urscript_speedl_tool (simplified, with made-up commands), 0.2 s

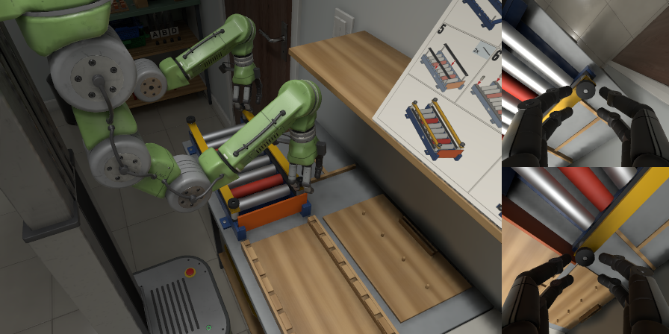R 117 684 677, 12 99 -1, 43 -5 90, 40, tips 19 -28 146, 18 28 147, -18 27 146, -18 -27 146. L -36 684 1047, 6 100 -3, 42 0 91, 39, tips 18 28 147, 18 -27 147, -18 -27 146, -18 27 147. Base. Camera 799, -3 68 73, 100 5 0

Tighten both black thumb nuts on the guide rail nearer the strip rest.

right: speedl(in_tool([0.010, 0.040, -0.001, -0.18, -0.01, -2.21]), a=5)
right: rq_move(175)
right: set_thumb([0.000, 0.000, 0.000])
right: set_index([0.000, 0.000, 0.000])
right: set_middle([0.000, 0.000, 0.000])
right: set_ring([0.000, 0.000, 0.000])
left: speedl(in_tool([0.007, 0.042, 0.001, -0.19, 0.01, -2.21]), a=5)
left: rq_move(176)
left: set_thumb([0.000, 0.000, 0.000])
left: set_index([0.000, 0.000, 0.000])
left: set_middle([0.000, 0.000, 0.000])
left: set_ring([0.000, 0.000, 0.000])
set_base([0.000, 0.000, 0.00])
